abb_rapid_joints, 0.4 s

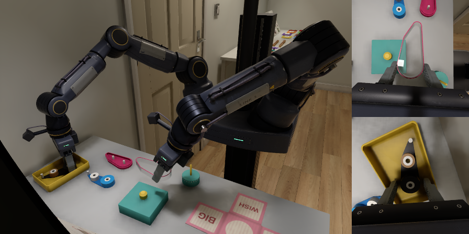R joints 25 54 13 60 -33 64 -160, 591 -397 24, 0 0 -100, -40 -92 0, 58. L joints -2 55 28 79 -23 50 -58, 534 -47 93, -1 -43 -90, -100 3 0, 56. Torso joints 484. Base. Camera 983 273 544, -76 -46 -46, -51 86 -3
T_ROB_R: MoveAbsJ [25.2,53.7,13.4,60.1,-33.4,64.3,-160.2], vmax, fine, tool0;
T_ROB_R: g_MoveTo 58.4;
T_ROB_L: MoveAbsJ [-2.1,55.0,28.1,79.3,-22.5,50.0,-58.4], vmax, fine, tool0;
T_ROB_L: g_MoveTo 55.9;
Set_torso [483.9];
Set_base [0.0,0.0,0.0];

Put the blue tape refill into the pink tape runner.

T_ROB_R: MoveAbsJ [24.7,52.2,13.8,59.7,-33.0,66.1,-160.5], vmax, fine, tool0;
T_ROB_L: g_MoveTo 45.0;
Set_base [-0.1,0.0,0.0];
